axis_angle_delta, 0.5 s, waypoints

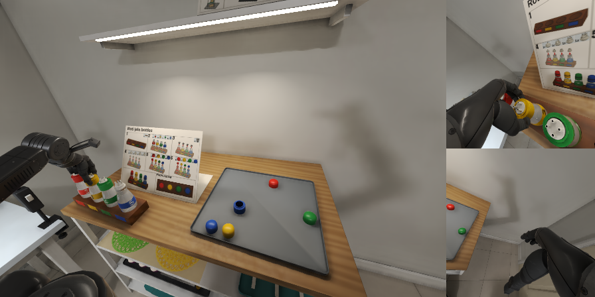R 445 -158 409, 0 0 -100, 100 0 0, 96, tips 15 -12 123, 21 106 124, 4 106 125, -13 107 122, -28 104 102. L 155 799 142, 0 1 -100, -37 -93 -1, 37, tips 14 -20 124, 23 -72 125, 6 -72 124, -10 -43 56, -22 -42 51. Base. Camera 118 59 515, 66 58 -48, 63 -77 -7

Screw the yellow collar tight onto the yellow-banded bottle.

right position: 0.1 0.1 -0.1; rotation: -0.43 0.82 -0.38 0.1; thumb: 0.0 0.0 0.0
left position: -0.1 0.0 -0.7; rotation: -0.01 0.00 -1.00 57.0; gripper: 2.2; thumb: 0.3 -3.2 -1.0; index: -0.2 1.7 -0.5; middle: 0.0 1.6 -0.5; ring: 0.0 0.0 0.0; little: 0.1 0.0 0.0
base: 0.0 0.0 0.0
